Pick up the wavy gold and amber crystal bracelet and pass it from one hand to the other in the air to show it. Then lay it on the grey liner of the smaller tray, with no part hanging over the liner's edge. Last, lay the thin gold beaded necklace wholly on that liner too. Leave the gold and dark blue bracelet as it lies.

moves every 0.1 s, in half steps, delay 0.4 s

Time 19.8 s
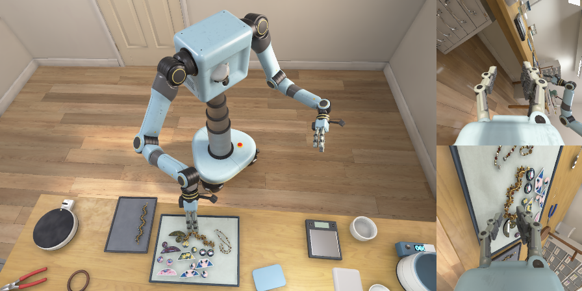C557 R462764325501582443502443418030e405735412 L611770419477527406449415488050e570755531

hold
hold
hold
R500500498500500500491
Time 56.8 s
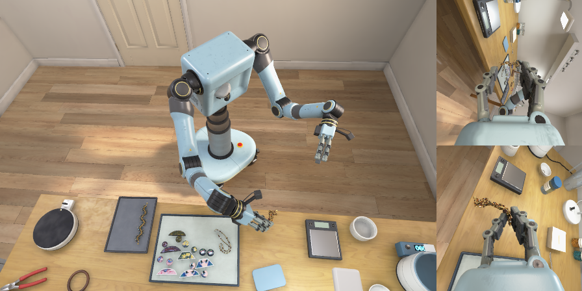C557 R532739319574565481520452414007e456747386 L591730382465534413487406468047e572759479

R413470473459506536500 L505502521502500500500
R418468478463506536500
R435472483472506528500
R454480487479504519500
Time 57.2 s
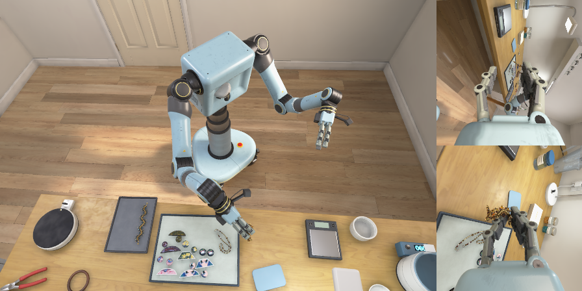C557 R514737311555571456531434432007e447748386 L596732398470540413487408462051e577765490

R477488493490502512500
R494494499497502505500
hold
hold
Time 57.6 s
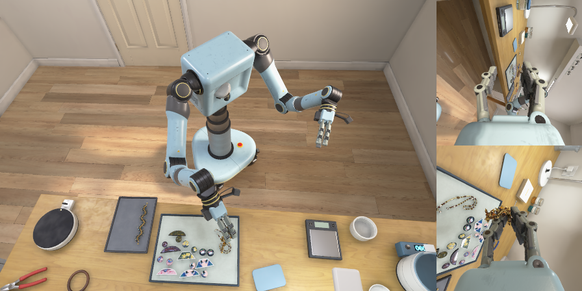C557 R498731307537568437544427448007e439747386 L597732399470541414487409462051e579765492

hold
hold
hold
hold
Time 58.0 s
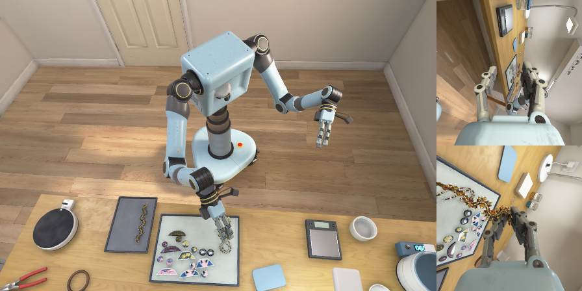C557 R496731306534567434546427450007e438747386 L597732399470541414487409462051e579765492

hold
hold
hold
hold
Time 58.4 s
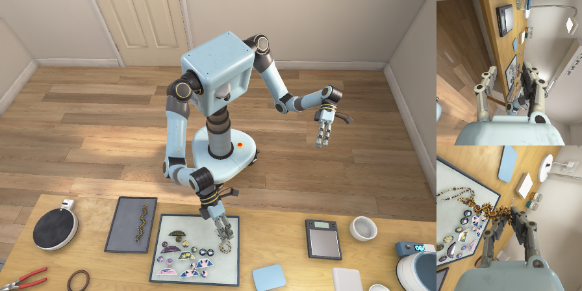C557 R496731306534567434546427450007e438747386 L597732399470541414487409462051e579765492

hold
hold
hold
hold
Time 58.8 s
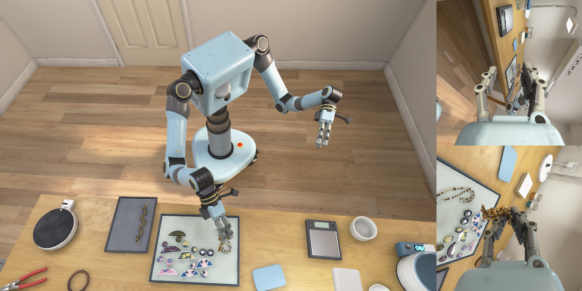C557 R496731306534567434546427450007e438747386 L597732399470541414487409462051e579765492

hold
hold
hold
hold
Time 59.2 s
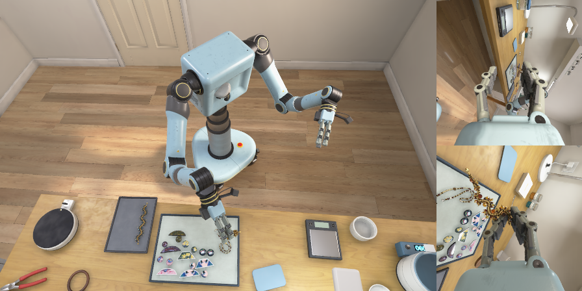C557 R496731306534567434546427450007e438747386 L597732399470541414487409462051e579765492

hold
hold
hold
hold
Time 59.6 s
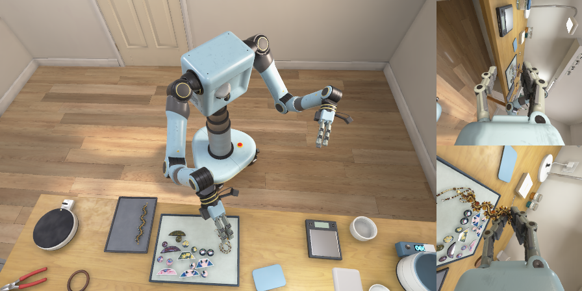C557 R496731306534567434546427450007e438747386 L597732399470541414487409462051e579765492

hold
hold
hold
hold
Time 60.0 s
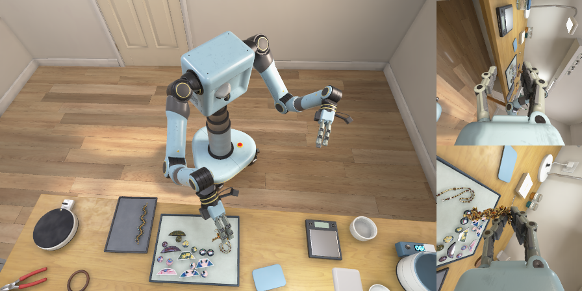C557 R496731306534567434546427450007e438747386 L597732399470541414487409462051e579765492

hold
hold
hold
hold
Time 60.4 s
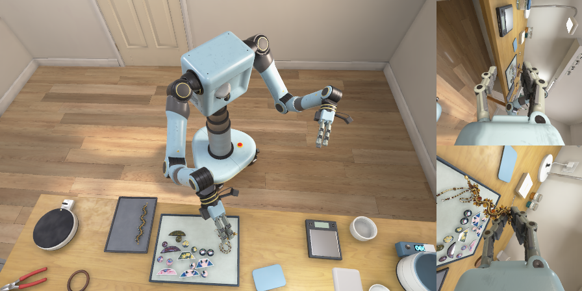C557 R496731306534567434546427450007e438747386 L597732399470541414487409462051e579765492

hold
hold
hold
hold
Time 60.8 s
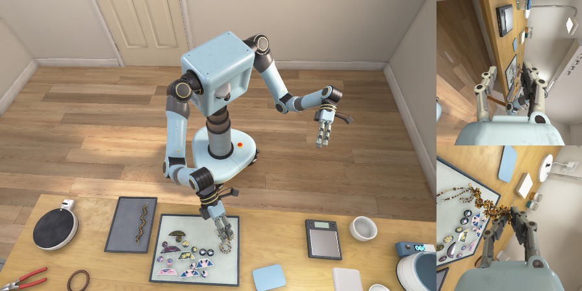C557 R496731306534567434546427450007e438747386 L597732399470541414487409462051e579765492

hold
hold
hold
hold
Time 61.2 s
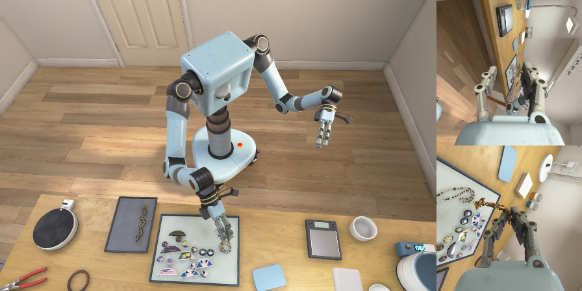C557 R496731306534567434546427450007e438747386 L597732399470541414487409462051e579765492

hold
R500500500 L498496502
L498490502
Re495496507 L500486500e498486500
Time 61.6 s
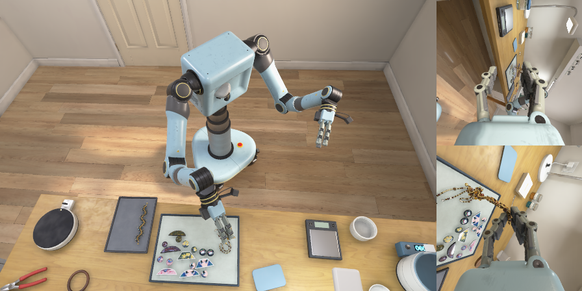C557 R496731306534567434546427450007e438747386 L597732399470541414487409462051e579765492

R498500502e491490509 L500482500e496480503
Re492488511 L498478502e496478503
Re492490511 L500478502e496478503
R500500500e494486513 L500474500e496472503
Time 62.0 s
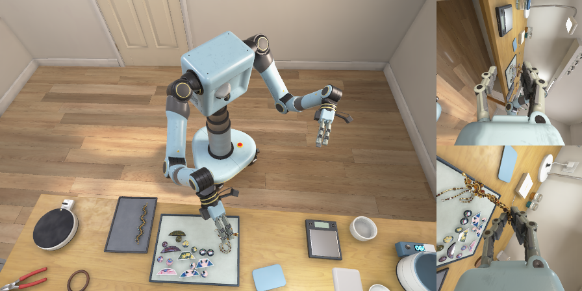C557 R497731306534567434546427449007e438747386 L596731399470541414487409462051e579765492

Re492484515 L500470502e496468503
Re492482515 L498468502e494466503
Re492480517 L500466500e494462503
Re493478519 L500462500e494458503
